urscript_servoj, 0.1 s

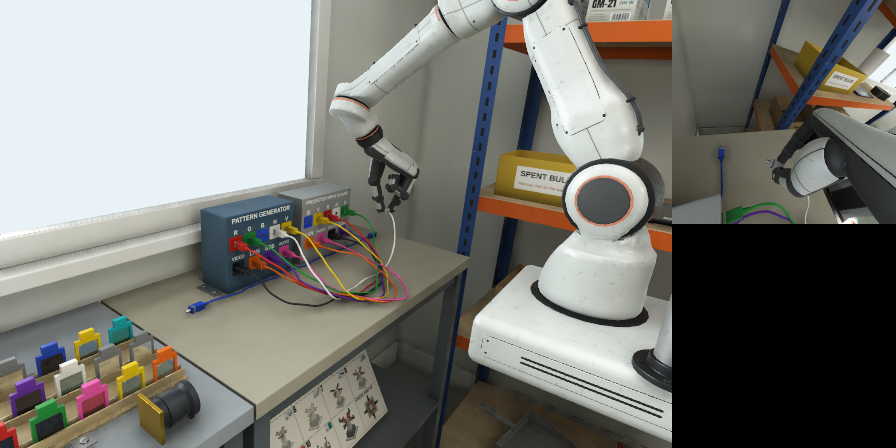R joints 6 25 101 -61 87 118, 562 -193 137, 13 -9 -99, -64 -77 -1, 0, tips 22 52 176, 23 81 178, 9 64 89, -14 60 79, -31 59 72. Torso joints 486. Base. Camera 6 783 427, 56 -77 -30, -79 -60 6
servoj([0.0998, 0.4281, 1.7678, -1.0721, 1.5224, 2.0600])
rq_move(255)
set_thumb([0.022, 0.052, 0.176])
set_index([0.023, 0.081, 0.178])
set_middle([0.009, 0.064, 0.089])
set_ring([-0.014, 0.060, 0.079])
set_little([-0.031, 0.059, 0.072])
set_torso([0.486])
set_base([0.000, 0.000, 0.0000])

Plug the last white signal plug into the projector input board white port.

servoj([0.0591, 0.3531, 1.8646, -1.0850, 1.4269, 2.0276])
set_thumb([0.025, 0.078, 0.167])
set_index([0.027, 0.056, 0.168])
set_ring([-0.014, 0.061, 0.079])
set_little([-0.030, 0.059, 0.072])
set_base([0.000, 0.000, 0.0001])
